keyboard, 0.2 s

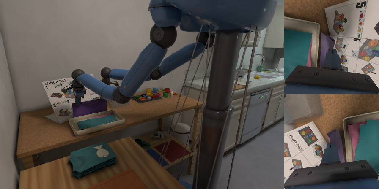R -282 384 1141, -24 91 35, 50 42 -76, 2. L -428 384 1044, -23 91 35, -50 -42 76, 2. Base. Camera 516, 1 29 96, 100 -2 0

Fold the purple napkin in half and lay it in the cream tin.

R> d9 f12 s12 x2 L> d8 f12 s12 x2
